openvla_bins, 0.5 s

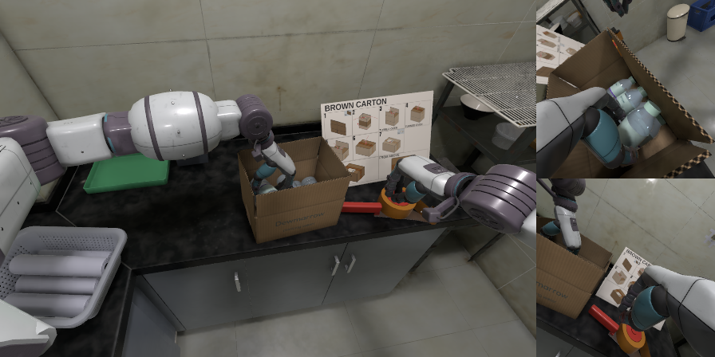R 318 40 650, -4 48 88, -16 -87 47, 0, tips 20 52 152, 30 66 155, 5 65 154. L 0 36 777, -33 72 61, -91 -6 -42, 49, tips 23 -21 154, 29 -91 155, 5 -90 154. Base. Head 20 46. Camera 701, 0 -70 -72

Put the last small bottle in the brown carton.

128 128 128 128 128 128 0 128 128 128 128 128 128 128 128 128 128 138 138 128 128 128 74 128 127 128 128 128 128 128 128 128 128 128 128 128 128
